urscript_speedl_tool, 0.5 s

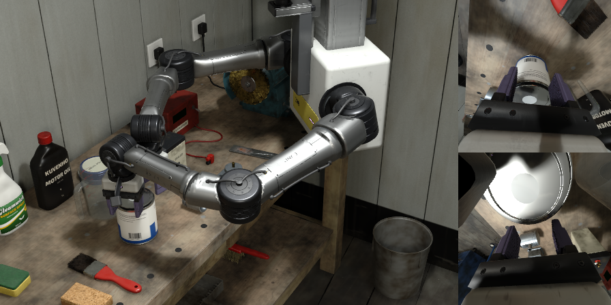R -239 1059 1556, 0 100 0, -74 0 67, 58. L -297 1060 1445, 0 100 0, -98 0 21, 58. Base. Camera 1191, -2 53 85, 100 3 0

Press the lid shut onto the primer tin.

speedl(in_tool([0.009, -0.001, -0.010, 0.00, 0.00, 0.00]), a=5) # right
rq_move(98) # right
speedl(in_tool([-0.009, -0.001, -0.010, 0.00, 0.00, 0.00]), a=5) # left
rq_move(98) # left
set_base([0.000, 0.000, 0.000])
